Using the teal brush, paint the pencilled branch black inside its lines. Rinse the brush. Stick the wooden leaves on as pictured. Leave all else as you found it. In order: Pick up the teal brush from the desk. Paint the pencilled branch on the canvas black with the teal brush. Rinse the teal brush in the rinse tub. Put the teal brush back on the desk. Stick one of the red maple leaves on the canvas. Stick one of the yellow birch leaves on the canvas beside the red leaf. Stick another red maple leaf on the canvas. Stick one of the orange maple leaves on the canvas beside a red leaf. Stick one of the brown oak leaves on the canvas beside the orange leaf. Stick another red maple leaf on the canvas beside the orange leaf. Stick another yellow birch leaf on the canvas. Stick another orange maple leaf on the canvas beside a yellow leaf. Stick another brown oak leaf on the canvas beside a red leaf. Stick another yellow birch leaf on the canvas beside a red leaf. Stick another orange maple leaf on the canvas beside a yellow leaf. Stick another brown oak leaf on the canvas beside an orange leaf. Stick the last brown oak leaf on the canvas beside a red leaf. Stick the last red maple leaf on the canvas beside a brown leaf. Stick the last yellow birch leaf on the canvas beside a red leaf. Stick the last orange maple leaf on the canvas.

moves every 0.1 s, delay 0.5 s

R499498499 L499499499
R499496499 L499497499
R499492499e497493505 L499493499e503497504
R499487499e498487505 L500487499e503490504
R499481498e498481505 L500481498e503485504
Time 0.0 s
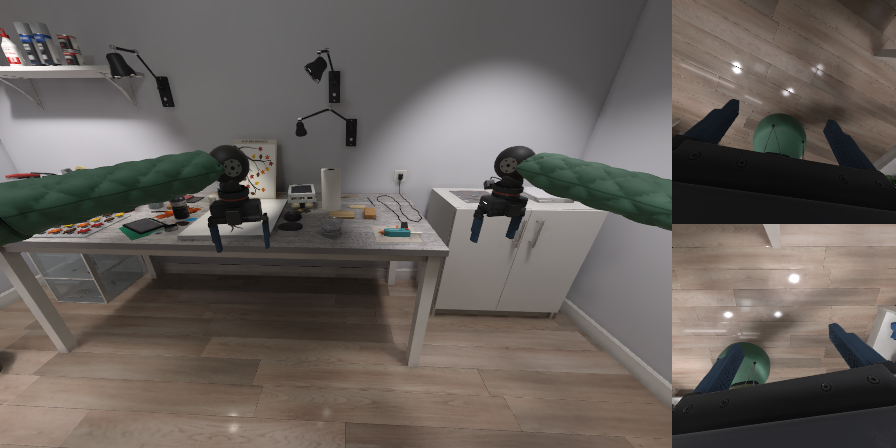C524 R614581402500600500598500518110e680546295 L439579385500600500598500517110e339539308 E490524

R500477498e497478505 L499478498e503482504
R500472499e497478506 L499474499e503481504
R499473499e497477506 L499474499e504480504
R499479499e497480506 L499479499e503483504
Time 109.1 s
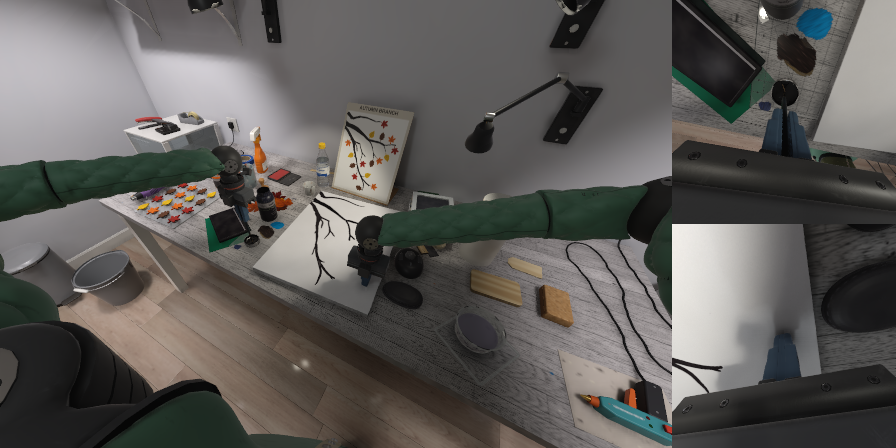C541 R522656357500600500591500459000e635557320 L421633407500600500589500455007e329557322 E521541

L547489514
L551496515e534500545
L554499515e536498545
L553498516
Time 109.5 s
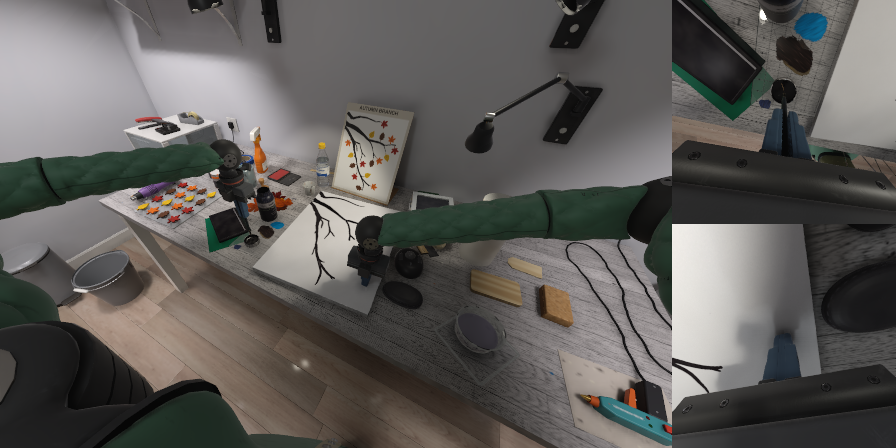C541 R522656357500600500591500459000e635557320 L422626407500600500589500455007e329556322 E521541

L553498515
L552498515
L552498515
L552498515
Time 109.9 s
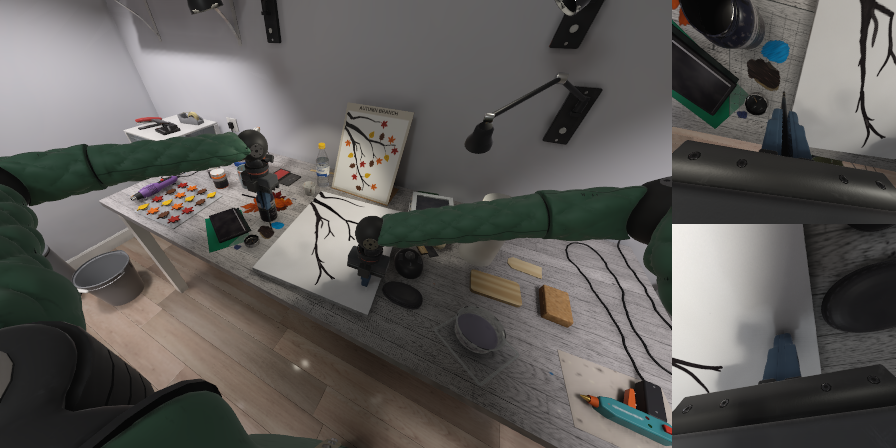C541 R522657357500600500591500459000e635557319 L442623413499600500589500455007e339556337 E521541

L552499515e546501533
L552499515
L551498515
L552499515500501500500
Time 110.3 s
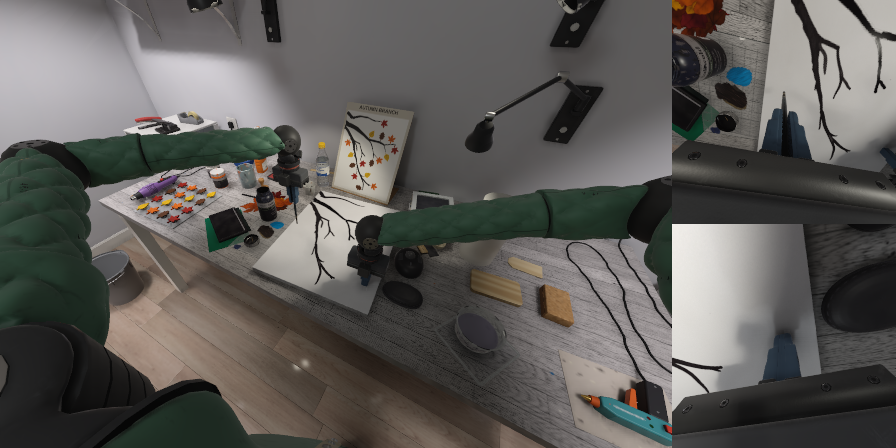C541 R522656357500600500591500459000e634557319 L466623421499600500589500455007e355556354 E521541

L553498516e554502526
L549499514
L537503510
L523507506
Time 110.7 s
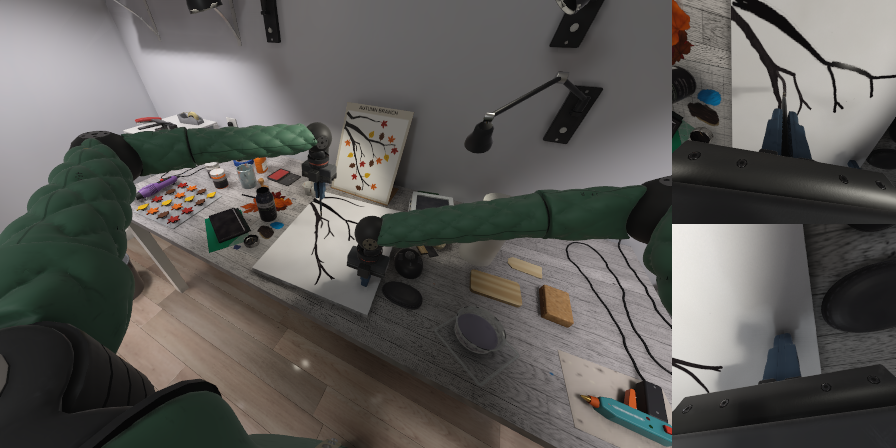C541 R522657357500600500591500459000e634557319 L488623428499600500589501455007e374556368 E521541

L510506502
hold
hold
hold
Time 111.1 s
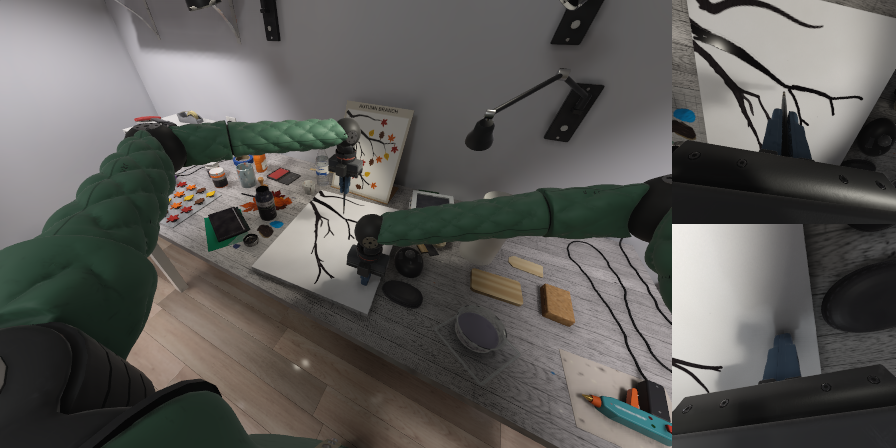C541 R521655357499600500591500459000e634556319 L510622434499600499589500454007e395556378 E521541

L498503495
L497508492
L497508493
L499506497
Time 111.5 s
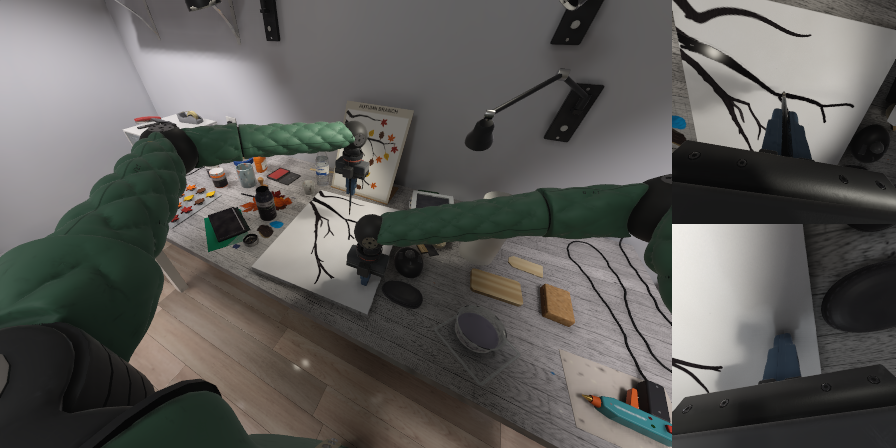C541 R521655357500600500591500459000e634556319 L514625436499600500589500454007e401557380 E521541

hold
L500500499
L497500500501502500500
L494500502501505500500
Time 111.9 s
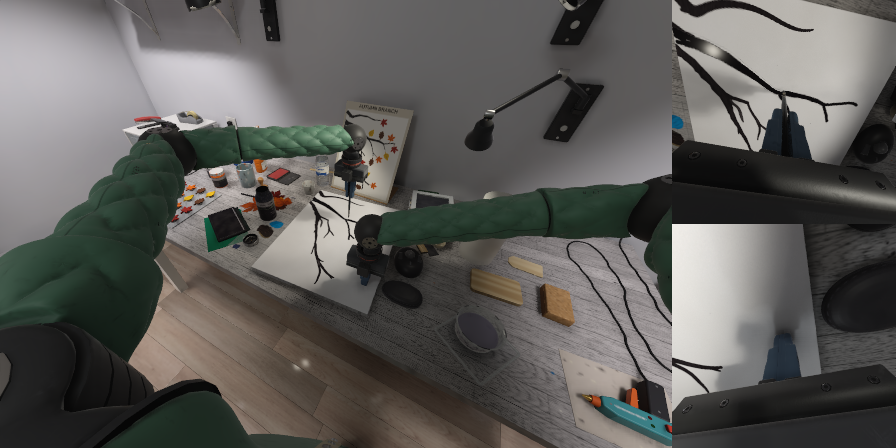C541 R521655357500600500591500459000e634556319 L513628434499600500589500454007e399558379 E521541

L492500503500509500500
L492500503500513501500
L493500503500516501500
L495500503501517501500
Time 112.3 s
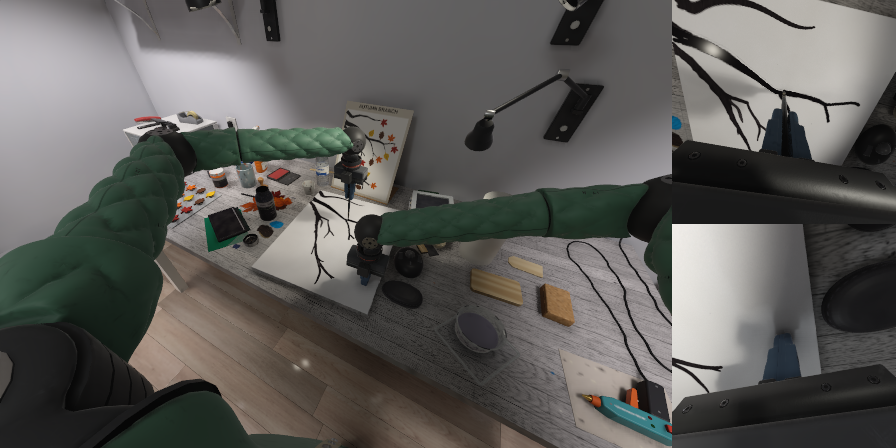C541 R521655357500600500591500459000e634556319 L512629434500600500589500453007e399559379 E521541

L495500504501517501500e505499502
L495500505501517501500
L494500508501514501500
L492500510500511501500
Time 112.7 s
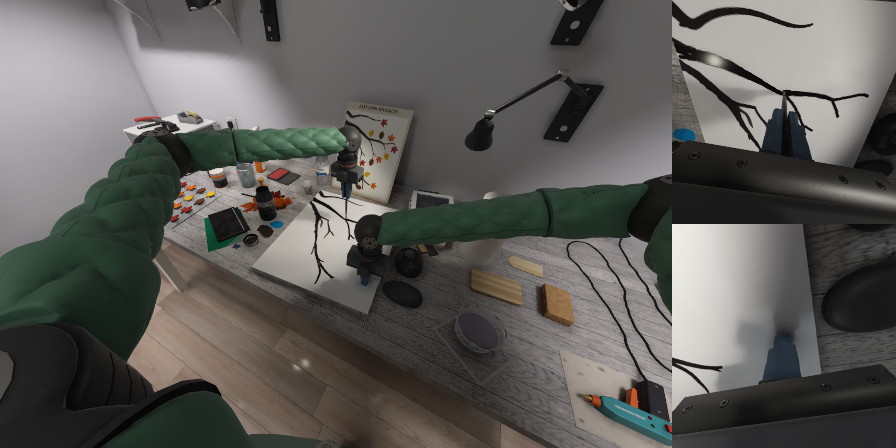C541 R521655357500600500591500459000e634556319 L509629435500600499580499440007e397560379 E521541

L491500511501507501500
L492500511
L492500511501499501500
L492500511
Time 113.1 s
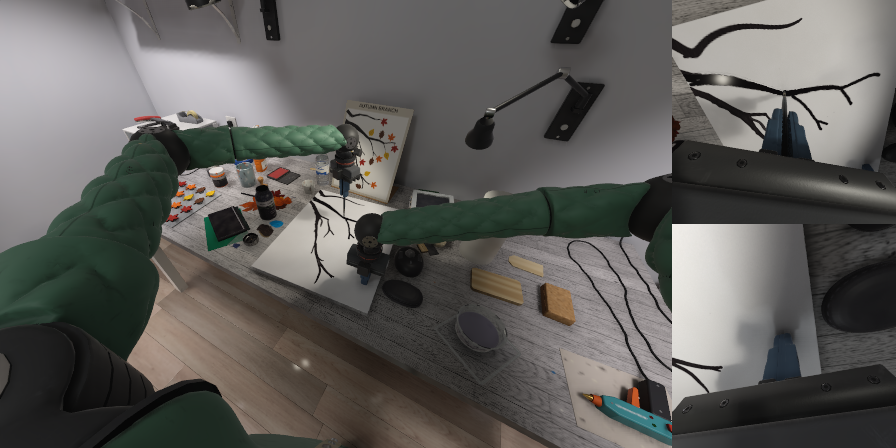C541 R521655357500600500591500459000e634556319 L507628438500600500563499422007e396558378 E521541

L491500511501498501500
L491500511
L491500511
L491500511
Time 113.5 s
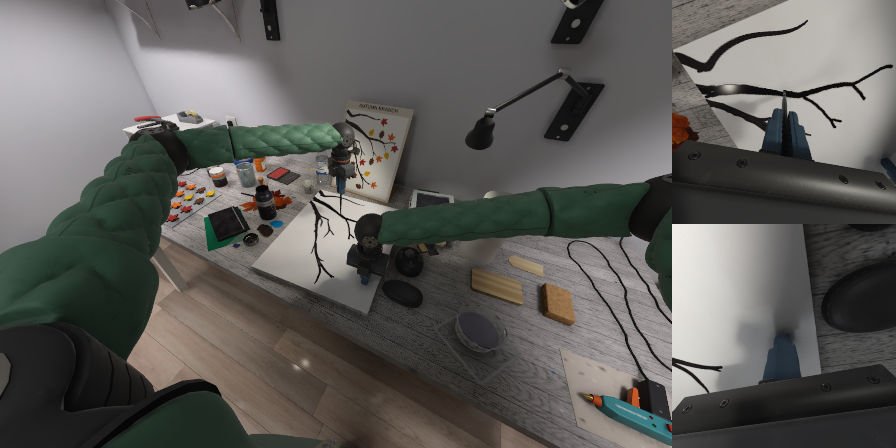C541 R521655357500600500591500459000e634556319 L504628443500600499556499417007e396558378 E521541

L491500511
L491500511e505501501
L491500511e508500503
L491500511501499501500
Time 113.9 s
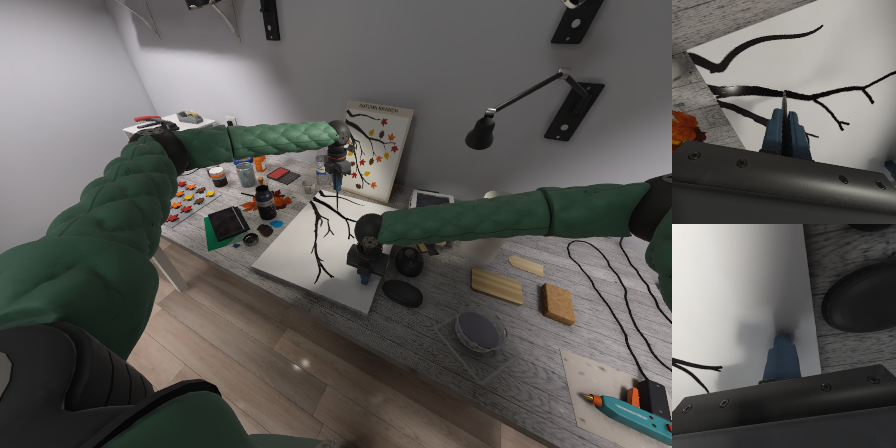C541 R521655357500600500591500459000e634556319 L501628447500600499558499418007e395559378 E521541

L492500510501496500500
L492500510502492501500
L492500509501490501500
L492500508501490501500
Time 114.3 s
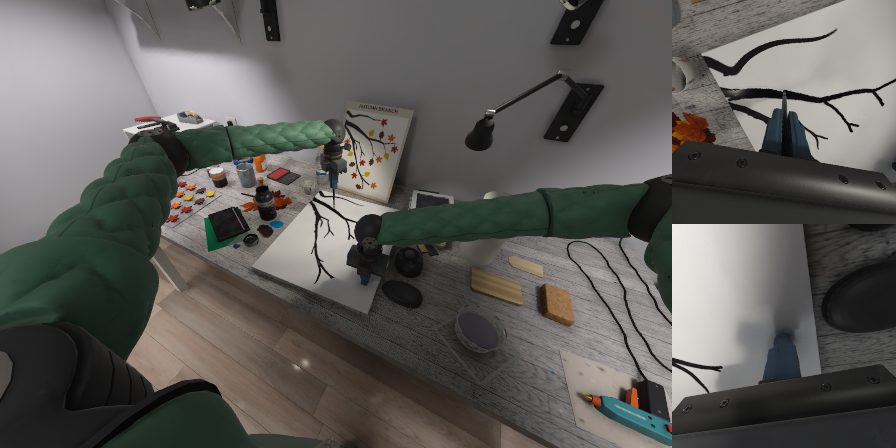C541 R521656357500600500591500459000e634556319 L497629452500600499558499419007e395560378 E521541

L492500507501491501500
L491500507501492501500
L490500507501493501500
L491500507501495501500
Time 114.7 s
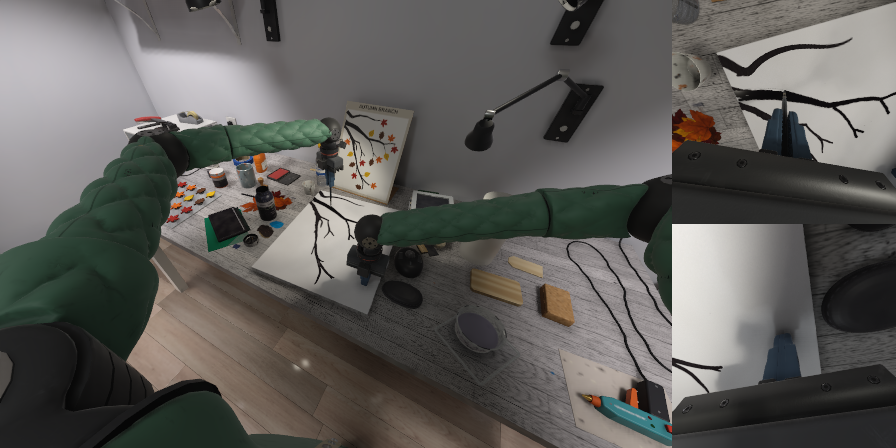C541 R522656357500600500591500459000e634556319 L494629457500600499564499424007e395559378 E521541

L491500507501496501500
L491500506501495501500
L491500506501495501500
L491500505501496501500
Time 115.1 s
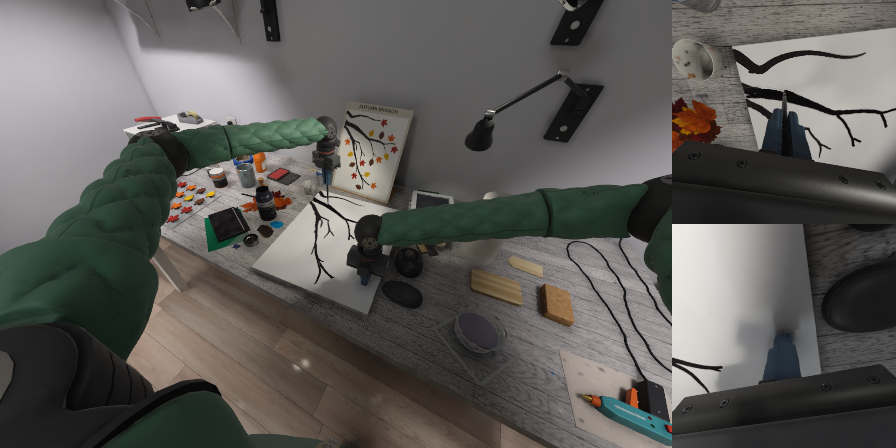C541 R521656357500600500591500459000e634556319 L490629460501600499574499432007e395559378 E521541

hold
L498500500e508500503
hold
hold
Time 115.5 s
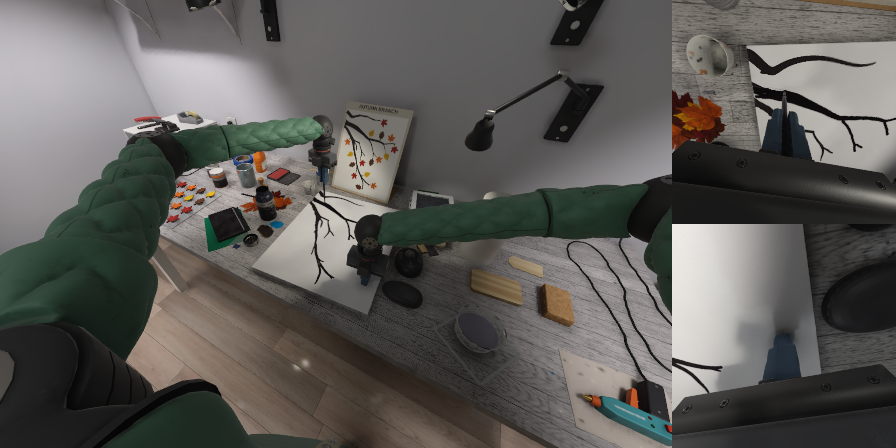C541 R522656357500600500591500459000e634556319 L487629464501600499578499438007e394560377 E521541

L499488498
L496478495
L484477483
L471486471
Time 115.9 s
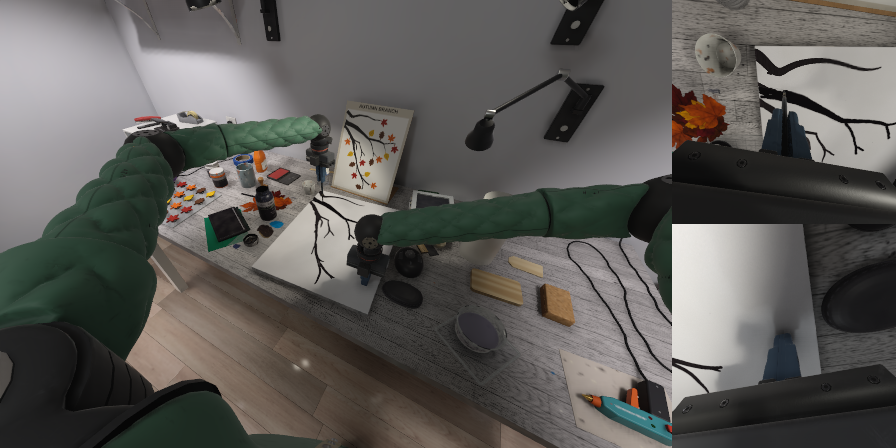C541 R522655357500600500591500459000e634556319 L485628465501600500580499440007e393559377 E521541

L463493465e462498481
L461498463
L461500463499499500500
L462501463
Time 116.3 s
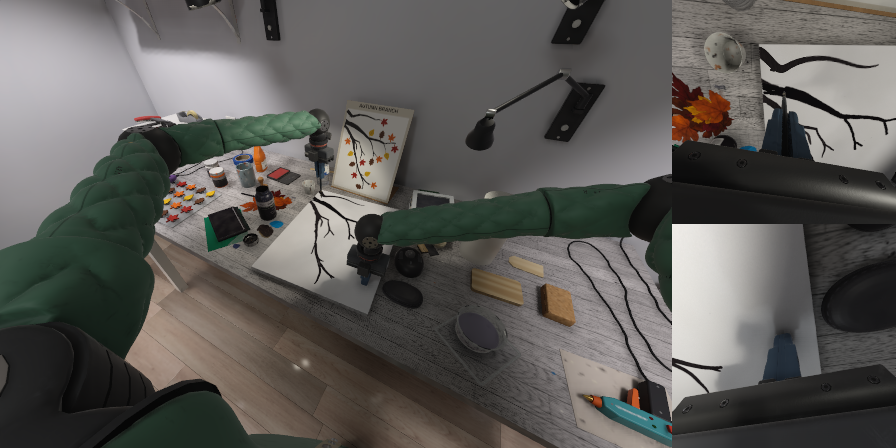C541 R522655356500600500591500459000e634556319 L483623463500600500580500440007e392557376 E521541

L461501462e463500473
L462501463
L461501463
L461502462
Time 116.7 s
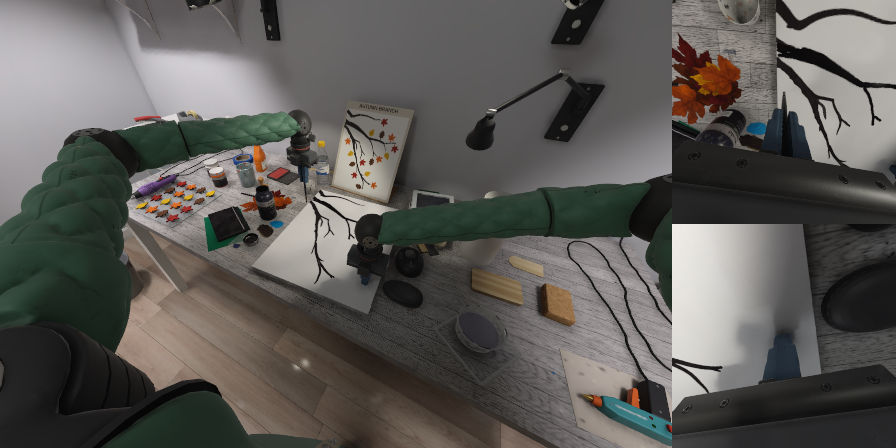C541 R522655357500600500591500459000e634556319 L467621449500600501580500440007e373555367 E521541

L461501462500499500500
L462501464e470498466
L461501464
L464501465
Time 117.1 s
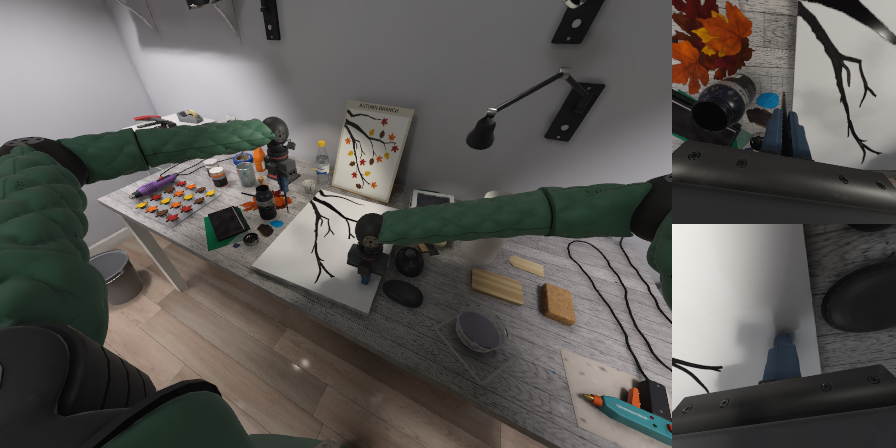C541 R522654357500600500591500459000e635555319 L450622433500600500580500440007e355554354 E521541

L471501471
L480500480
L490499490
hold
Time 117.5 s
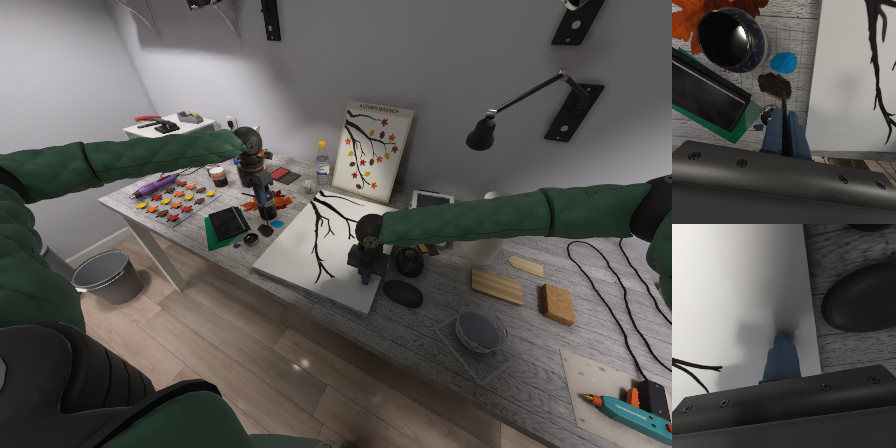C541 R522655357500600500591500459000e635556319 L435623419500600501581500441007e339555337 E521541

hold
hold
L500506498
L500512498
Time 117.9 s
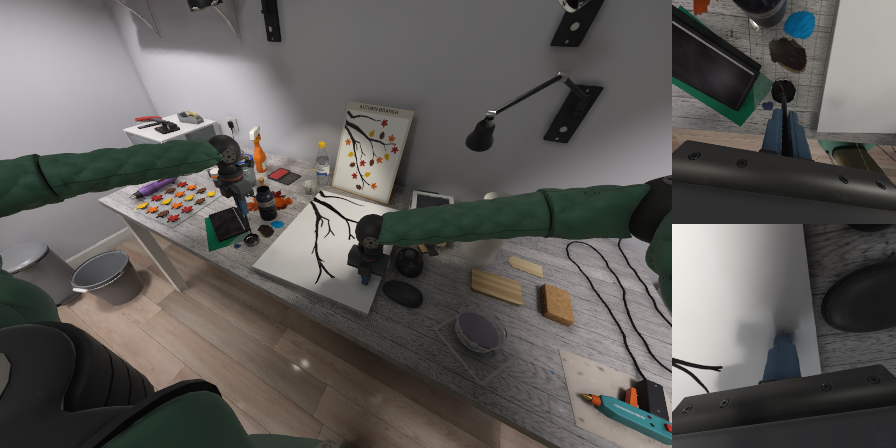C541 R522655357500600500591500459000e635556320 L421625407500600500581500441007e329556322 E521541

L500514499
L501513500
L501508499500499500500
L500499499
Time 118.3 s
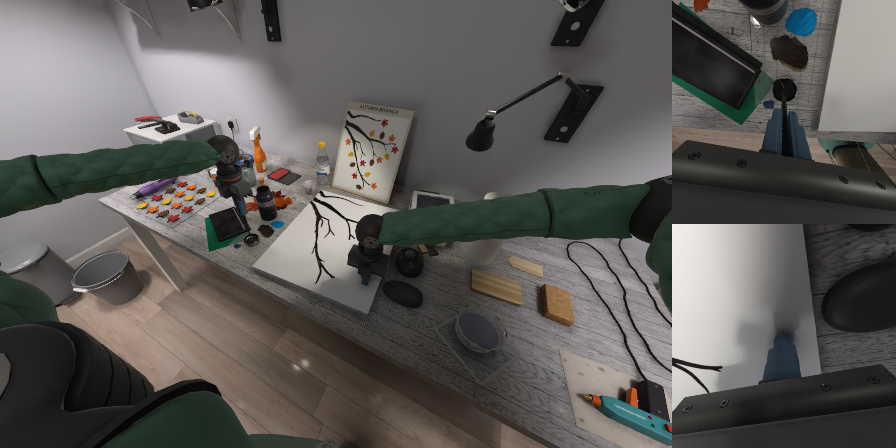C541 R522655357500600500591500459000e635556319 L421625407500600500581500441007e328556321 E521541

L500487499
L502478501
L512475510
L524478520
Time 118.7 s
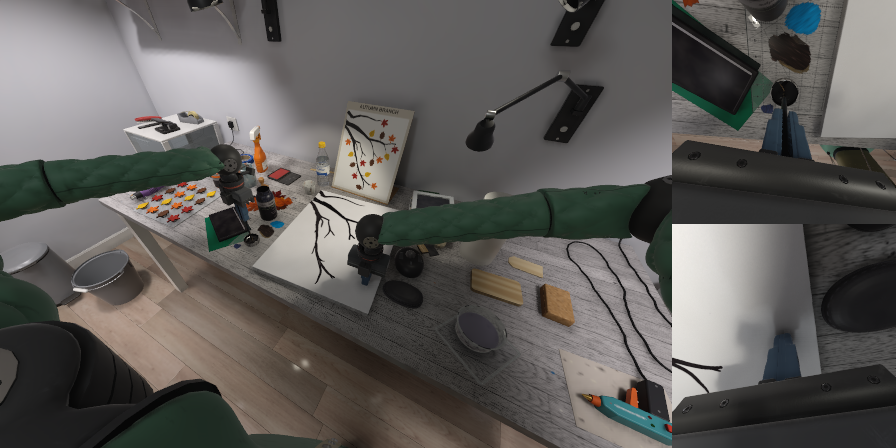C541 R522655357500600500591500459000e635556320 L421632407500600500581500441007e328557322 E521541

L533488527e527497541
L537495532
L538497533
L538498533
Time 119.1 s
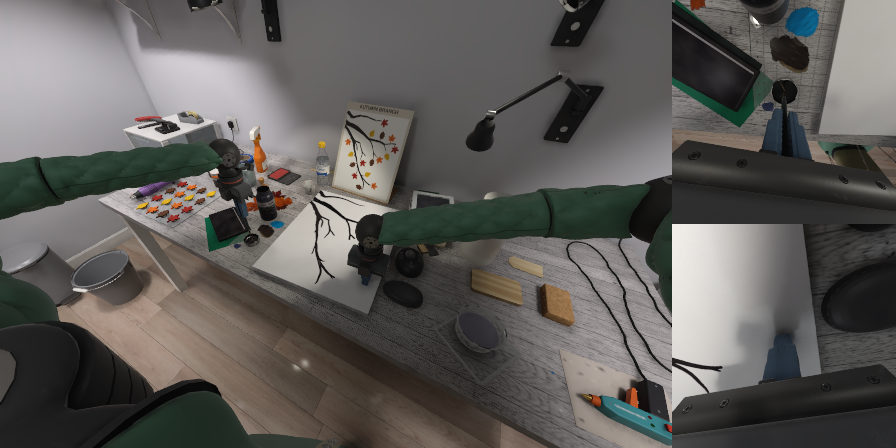C541 R522655357500600500591500459000e635556320 L421626408500600500581500442007e328556322 E521541

L538498533
L538499533501499500500
Re497504502 L537499532e541501537
L538498533e544500536
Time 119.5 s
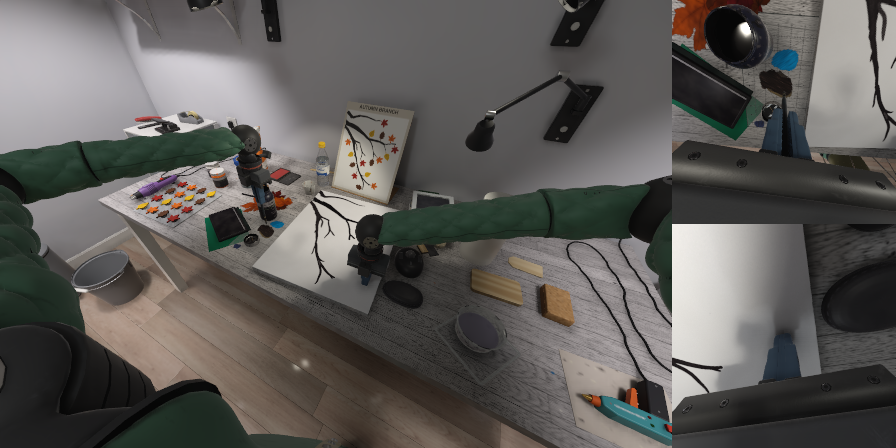C541 R522655357499600500591500459000e635556319 L436622421500600499581500442007e338555336 E521541

L538497533e544502533
L538498532e546502532
L538498533
L537497533
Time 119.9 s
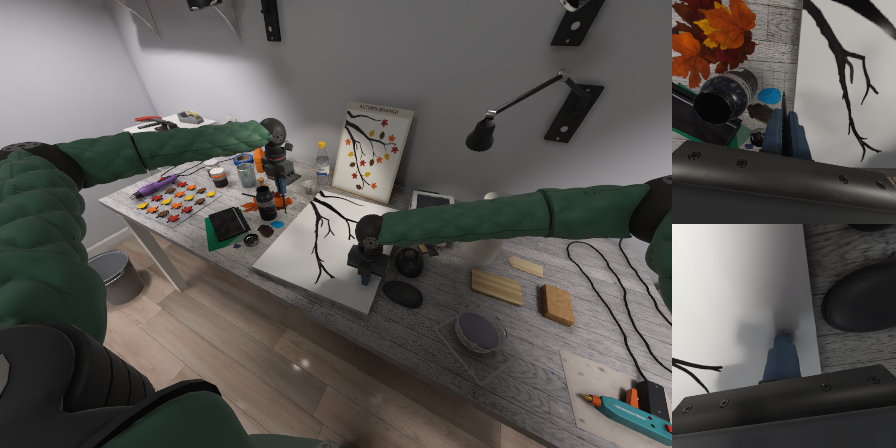C541 R522655357500600500591500459000e635556319 L452622436500600500582500442007e353556352 E521541

L536498532500499500500
L534500529
L525504521e539505516
L515508512
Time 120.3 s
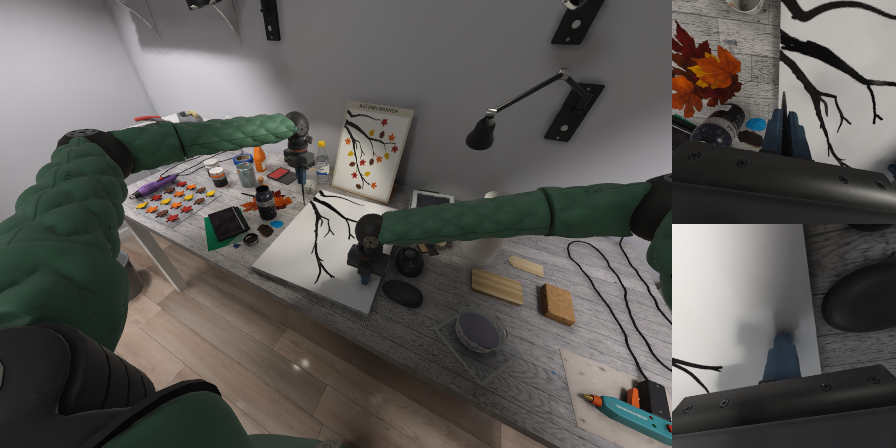C541 R522654357500600500591500459000e634555319 L469621451500600500582500442007e371554366 E521541

L506505504
hold
hold
L500498499
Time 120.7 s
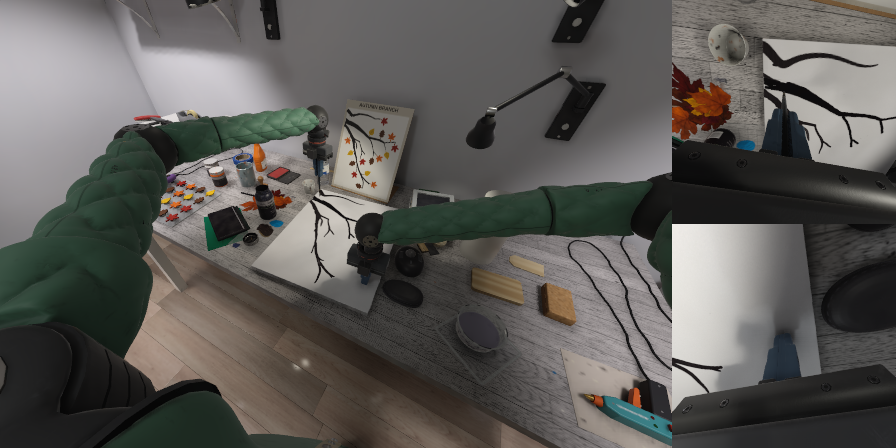C541 R522654356499600500591500459000e634555319 L484622464500600499582500443007e391556376 E521541

L500499498
L499503495
L497507492
L497508494
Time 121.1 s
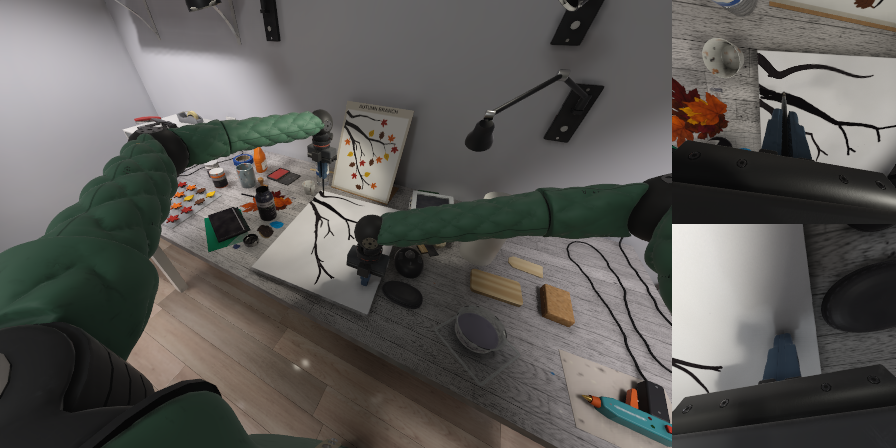C541 R522656356500600500591500459000e634556319 L486625466500600500582500443007e396558378 E521541

L499505497
L501502498
L501500499
L498500500
L495500503
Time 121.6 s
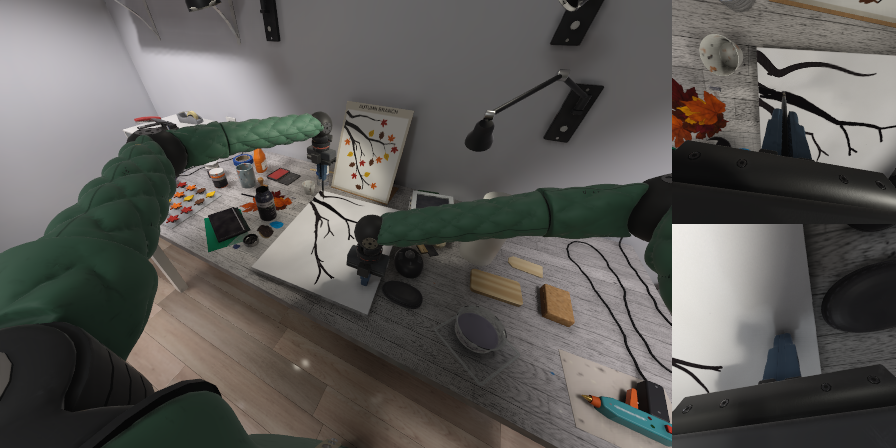C541 R521656356500600500591500459000e634556319 L485627465500600500582500443007e394559377 E521541

L491500505501501501500
L489500506501502501500
L488500506501504501500
L489500506500506501500
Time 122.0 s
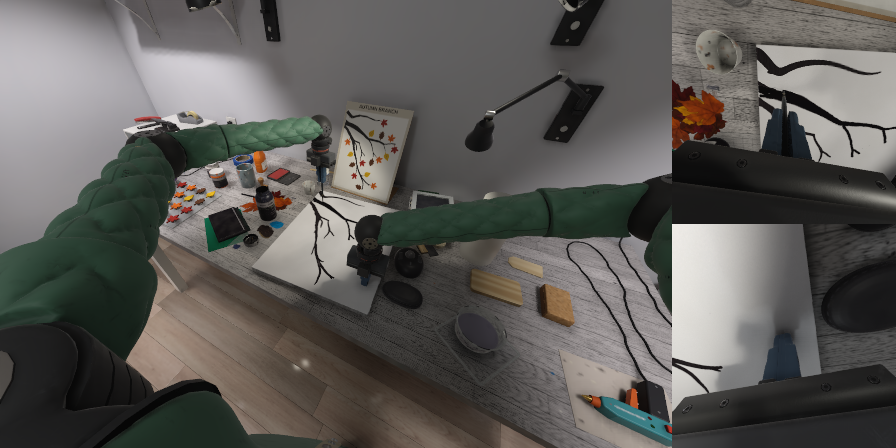C541 R522656357500600500591500459000e634556319 L485629465500600500582500443007e394559377 E521541

L491500506500506501500
L493500505501505501500
L493500505501502501500e509500504
L493500505501499501500
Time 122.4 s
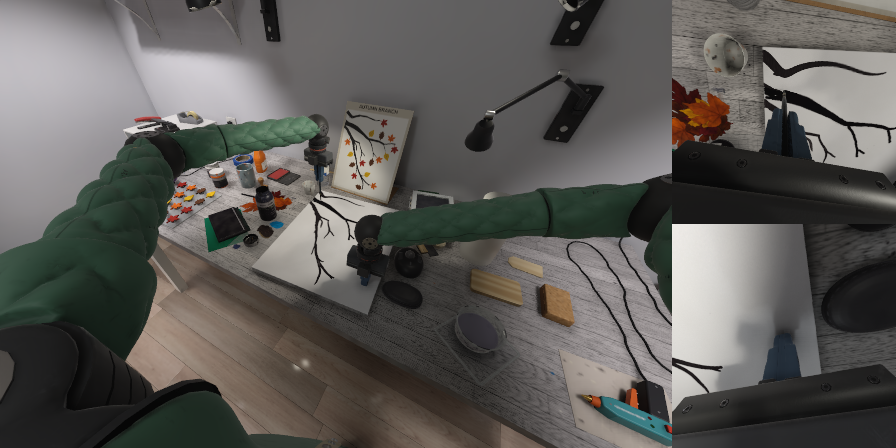C541 R522656357500600500591500459000e634556319 L482629467500600500581500442007e393560377 E521541

L493500505501498501500
L493500504
hold
L498499499501499501500
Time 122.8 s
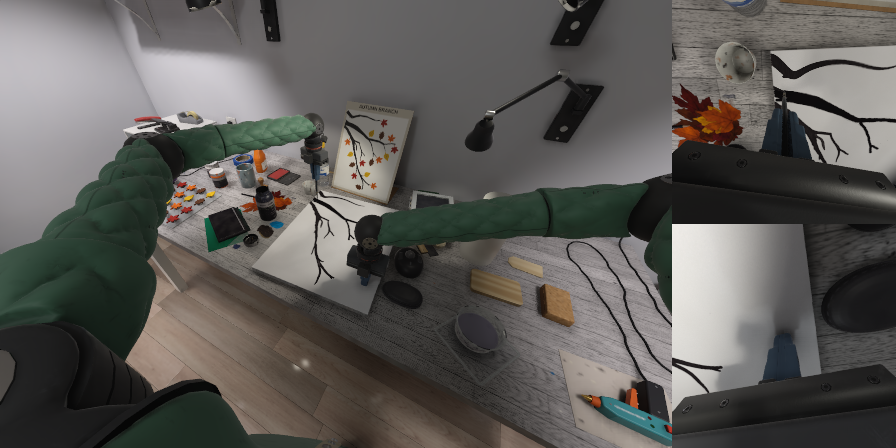C541 R522656357500600500591500459000e634556319 L478629470500600499576499435007e392560377 E521541

L498496496
L497493492
L496494489
L496498488
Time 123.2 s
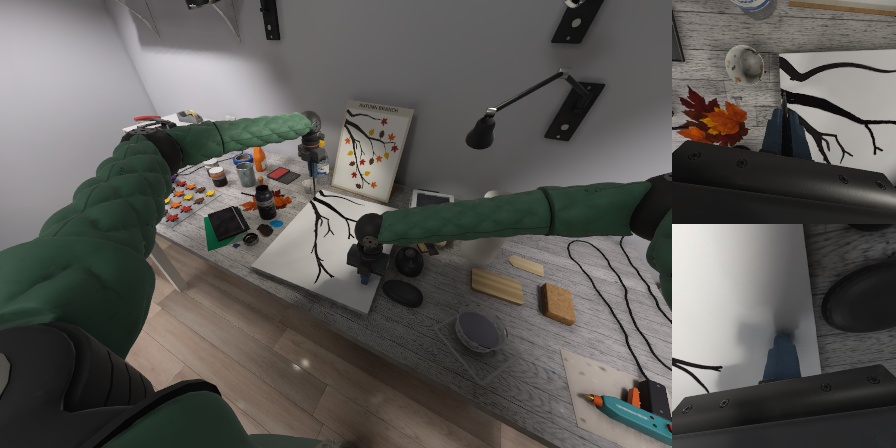C541 R522654357500600500591500459000e634555319 L476628472500600500577499436007e392558377 E521541

L498502491499500500500
L500504496
hold
hold
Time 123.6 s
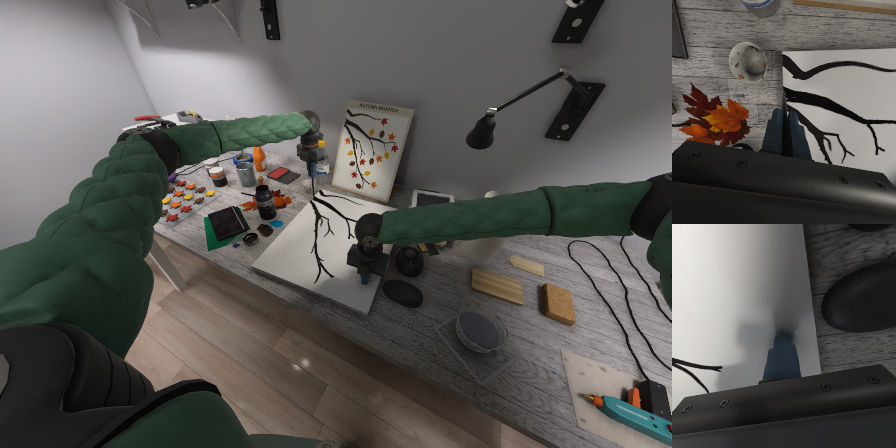C541 R522654356500600500591500459000e634555319 L474627471500600500578501437007e390557376 E521541

L503500497
L506500495
L509500493
L509500492
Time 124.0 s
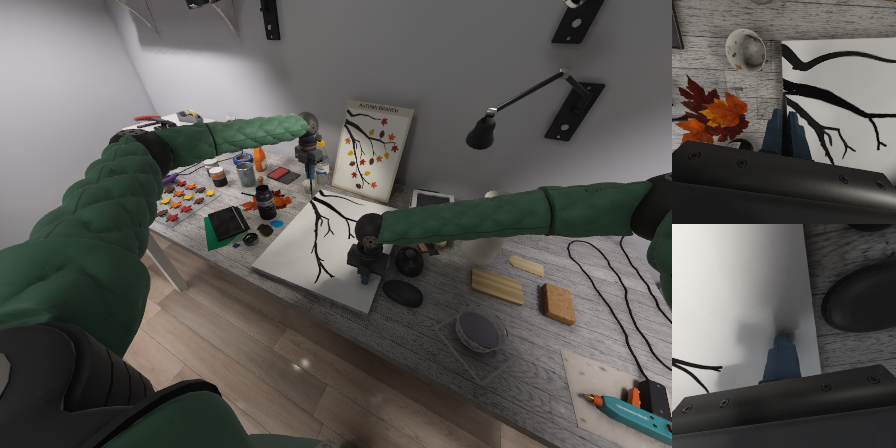C541 R522654357500600500591500459000e634555319 L473628468500600500578500437007e388558375 E521541

hold
hold
hold
L502487498
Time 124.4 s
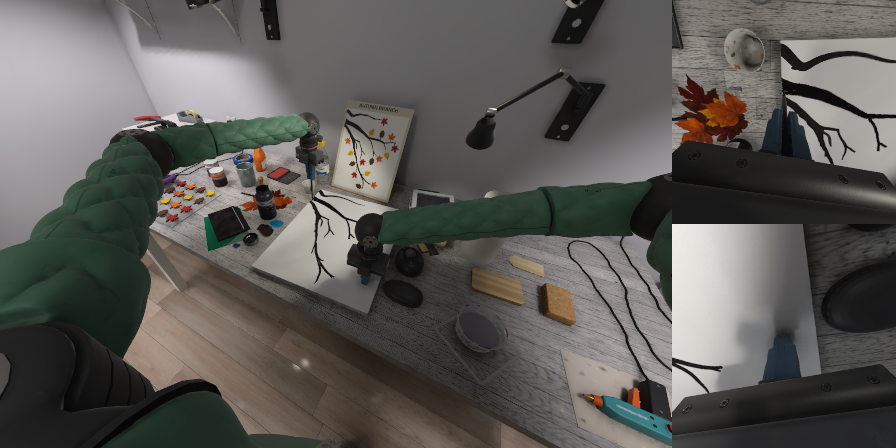C541 R522654357500600500591500459000e634555319 L474628467499600500578501437007e388558375 E521541

L503474496
L508462489500498500500
L515459479500496500500
L524466468499494501500e506489502
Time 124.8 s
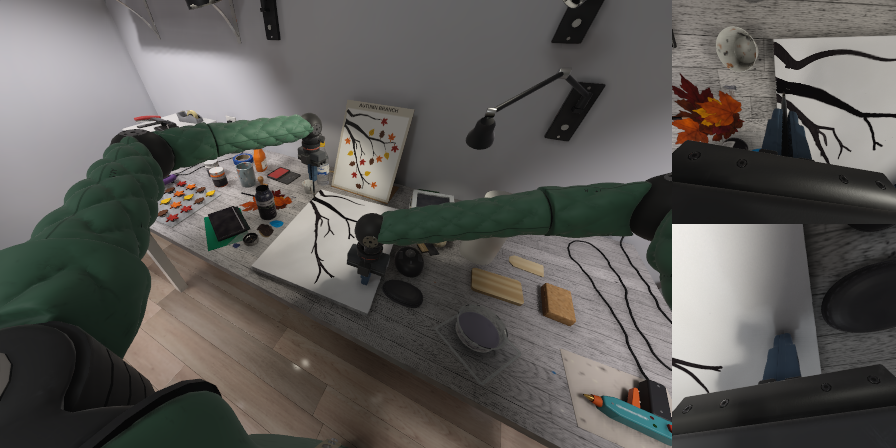C541 R522654357500600500591500459000e634555319 L476628466499600500578501437007e388558375 E521541

L531478460499492501500e509490504
L533485457499492501500
L534486456498492500500
L533486457498492500500
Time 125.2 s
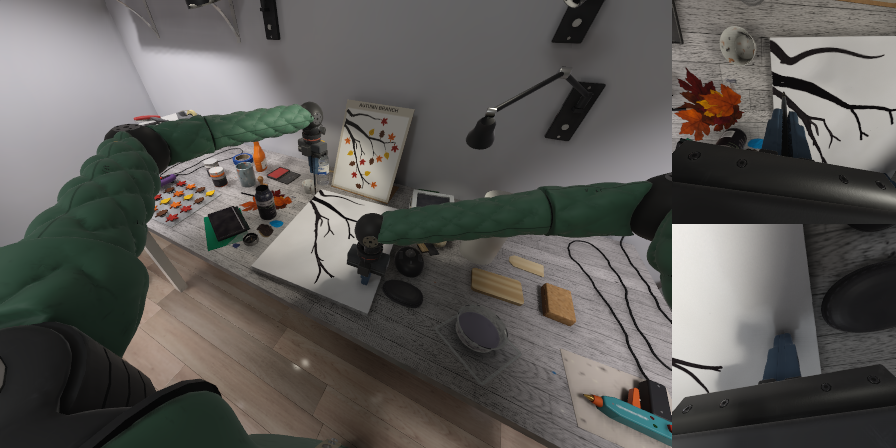C541 R522654356500600500591500459000e634555319 L479616462500600500579500439007e387555374 E521541

L531487459499492500500e514496506
L527488465499494500500
L519491475499496500500
L510495487
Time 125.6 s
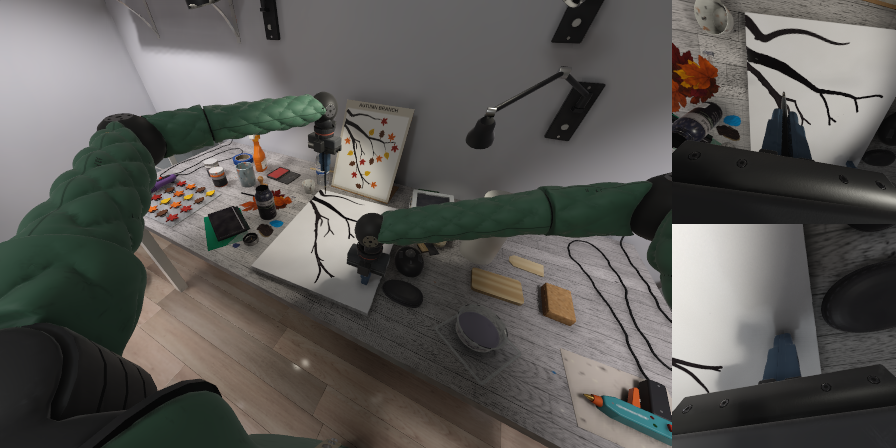C541 R522654357499600500591501459000e634555319 L492607446498600499585501448007e387550374 E521541

L503498495500499500500
hold
hold
L500488499
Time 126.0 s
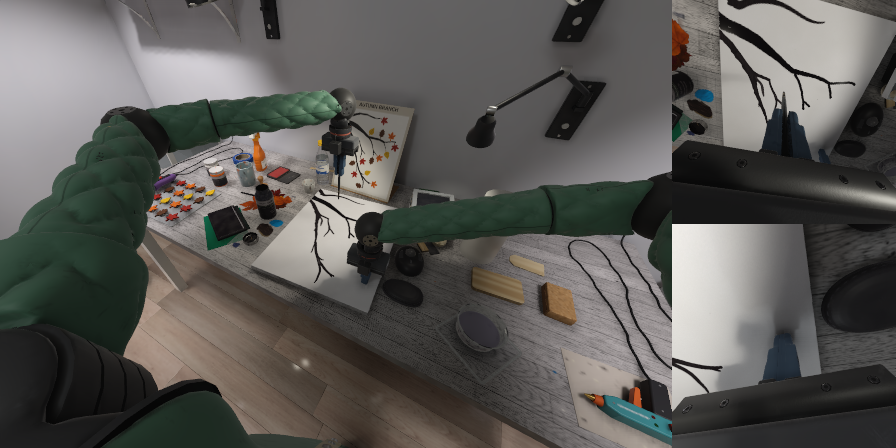C541 R522653357500600500591500459000e634554319 L504601430498600497590500457007e390547376 E521541

L496479498
L481484493500501500500
L465495489500503500500
L457506488500504500500e465507483
L454513487500503500500e465506481
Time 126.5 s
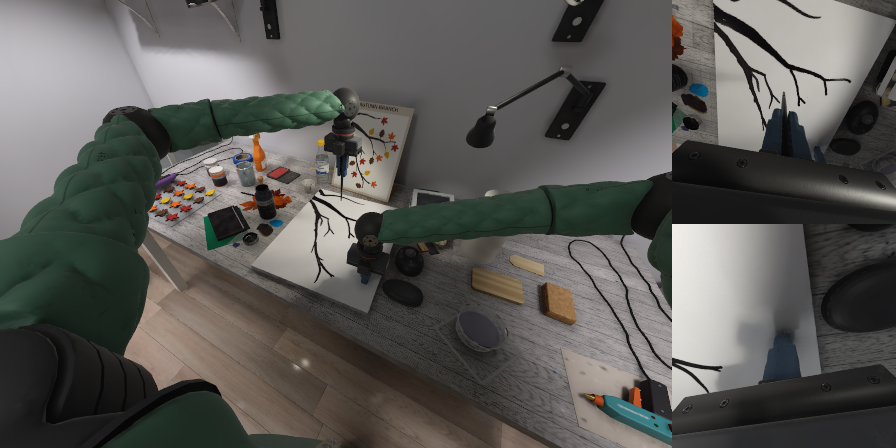C541 R522654357500600500591500459000e634554319 L505601428499600497591500459007e391547376 E521541

L456515487500503500500
L456515487501504500500
L455514487501504500500
L455515487500503500500
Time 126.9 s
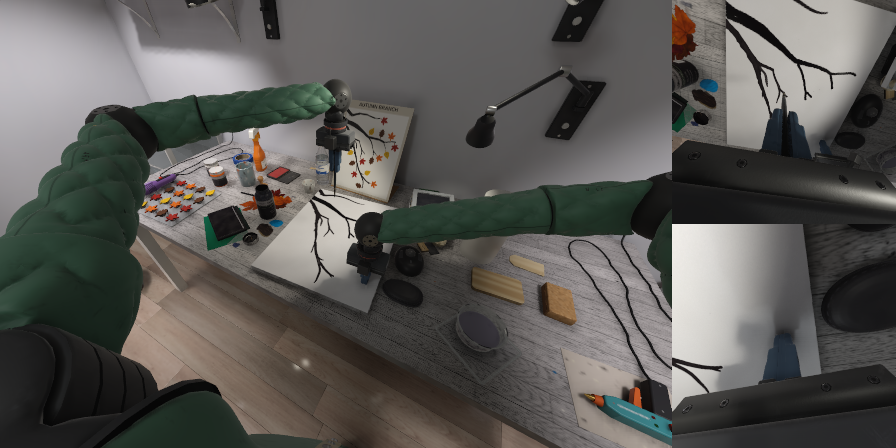C541 R521654357500600500591500459000e634554319 L496596426499600497590500457007e383546372 E521541

L455515487500503500500
L456514487500503500500e470505473
L454515487500503500500e470504471
L455515487501504500500e472505471
